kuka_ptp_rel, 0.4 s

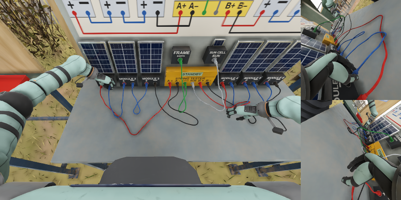R joints -1 83 -24 102 125 -48 -61, 349 -411 87, 13 -6 -99, 42 91 0, 26, tips 13 20 105, 18 58 105, 3 59 106. L joints 53 46 -56 59 129 -72 -67, 545 238 81, 16 0 -99, 1 100 0, 8, tips 13 -27 105, 19 -48 105, 4 -48 106. Torso joints 390. Base. Head 0 54. Camera 70 -2 632, 57 0 -82, 0 -100 0

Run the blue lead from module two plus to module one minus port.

R: PTP_REL {A1 -0.51, A2 0.24, A3 0.30, A4 0.29, A5 0.13, A6 0.30, A7 -0.26}
R: GRIP(25.5)
L: PTP_REL {A1 -0.17, A2 0.42, A3 -0.03, A4 0.88, A5 -0.19, A6 0.31, A7 0.31}
L: GRIP(0.0)
